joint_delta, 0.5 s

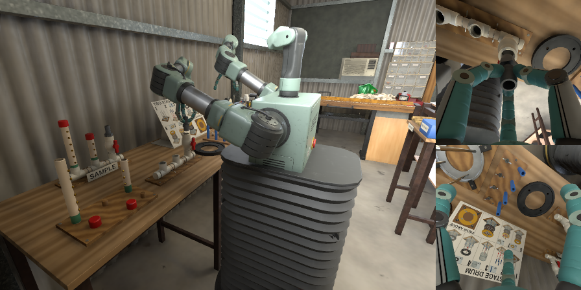R joints 120 -7 82 74 10 139 -37, 463 -439 344, 0 0 -100, 0 100 0, 142, tips 0 -82 147, 71 41 147, -71 41 147. L joints 111 0 -92 70 -110 117 -8, 507 -62 225, 0 0 -100, 78 -63 0, 15, tips 0 15 145, 13 -7 144, -14 -8 145. Torso joints 252. Base. Camera -128 761 482, 45 -82 -35, -87 -49 0

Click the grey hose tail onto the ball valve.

L471524515546490465542485t500481490i475512484m527514482 B500500500
